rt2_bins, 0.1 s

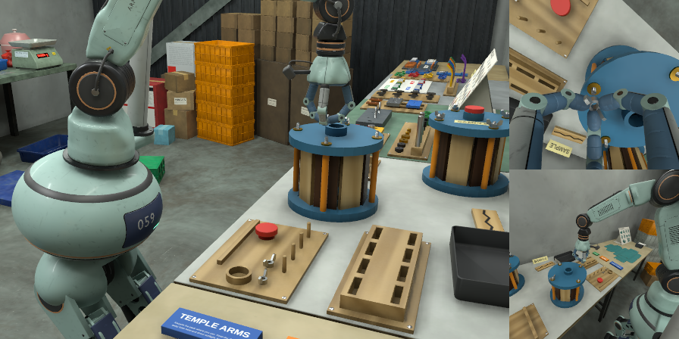R 419 185 229, 0 -1 -100, -7 100 -1, 10, tips 0 -14 132, 12 8 132, -9 5 132. Base. Camera 698 -905 516, -36 87 -33, 92 38 0

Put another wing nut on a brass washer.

0 128 129 125 133 134 128 255 128 128 128 128 128 128 128 128 128 128 128 128
